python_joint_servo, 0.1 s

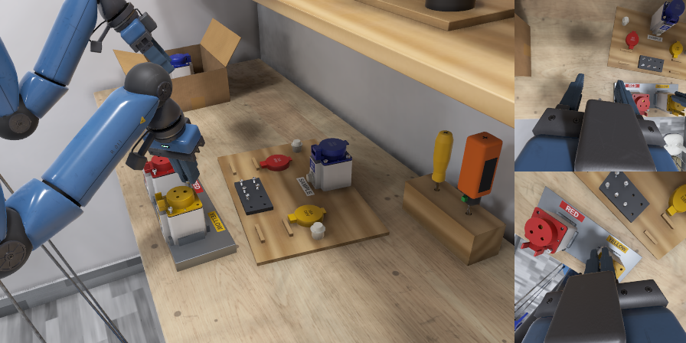R joints -30 -4 121 5 -100 -14, 400 -12 129, 22 22 -95, 71 -71 0, 8. L joints 18 -2 142 14 -110 -18, 441 279 258, 52 -7 -85, -14 -99 0, 58. Torso joints 830. Base. Camera 264 -786 614, 28 79 -54, 92 -38 -7
right.servo_j([-0.520, -0.065, 2.109, 0.081, -1.742, -0.240])
right.gripper.move(0.008)
left.servo_j([0.316, -0.041, 2.474, 0.248, -1.915, -0.307])
left.gripper.move(0.058)
torso.move(0.830)
base.move(0.000, 0.000, 0.000)

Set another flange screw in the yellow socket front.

right.servo_j([-0.523, -0.065, 2.100, 0.080, -1.732, -0.239])
right.gripper.move(0.005)
